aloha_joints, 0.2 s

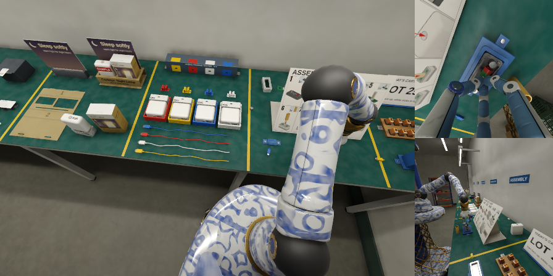R joints -20 57 -47 99 53 50 109, 527 -111 58, -1 0 -100, -94 -34 1, 0, tips 0 -7 147, 7 3 146, -6 3 147. Torso joints 582. Base. Camera -4 180 787, 43 21 -88, 44 -90 0
[-0.344, 1.003, -0.821, 1.719, 0.930, 0.878, 1.895, 0.00, 0.000, -0.007, 0.147, 0.007, 0.003, 0.146, -0.006, 0.003, 0.147, 0.582, 0.000, 0.000, 0.000]

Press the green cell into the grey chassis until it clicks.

[-0.348, 0.998, -0.825, 1.720, 0.923, 0.883, 1.900, 0.04, 0.000, -0.021, 0.149, 0.017, 0.010, 0.149, -0.016, 0.010, 0.149, 0.581, 0.000, 0.000, 0.000]
